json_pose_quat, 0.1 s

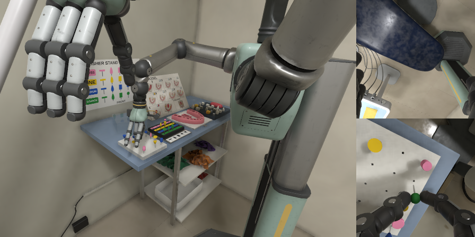R 507 -36 86, -2 11 -99, -9 99 11, 9, tips 0 -15 145, 23 93 137, 0 12 147, -23 94 136. L 320 461 457, 0 0 -100, 0 -100 0, 126, tips 0 76 145, 23 -74 147, 0 -74 147, -23 -74 147. Base. Camera 164 676 520, 21 -90 -39, -97 -25 7
{"right": {"position": [0.507, -0.036, 0.086], "rotation": [0.008, 0.043, -0.998, -0.054], "gripper": 0.009, "thumb": [0.000, -0.015, 0.145], "index": [0.023, 0.093, 0.137], "middle": [0.000, 0.012, 0.147], "ring": [-0.023, 0.094, 0.136]}, "left": {"position": [0.320, 0.461, 0.457], "rotation": [0.001, 1.000, 0.000, -0.001], "gripper": 0.126, "thumb": [0.000, 0.076, 0.145], "index": [0.023, -0.074, 0.147], "middle": [0.000, -0.074, 0.147], "ring": [-0.023, -0.074, 0.147]}, "base": [0.000, 0.000, 0.000]}

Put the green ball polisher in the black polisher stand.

{"right": {"position": [0.500, -0.053, 0.120], "rotation": [0.009, 0.043, -0.998, -0.054], "gripper": 0.000, "thumb": [0.000, -0.009, 0.143], "index": [0.023, 0.089, 0.140], "middle": [0.000, 0.005, 0.143], "ring": [-0.023, 0.091, 0.138]}, "left": {"position": [0.319, 0.461, 0.457], "rotation": [0.001, 1.000, 0.000, 0.000]}}
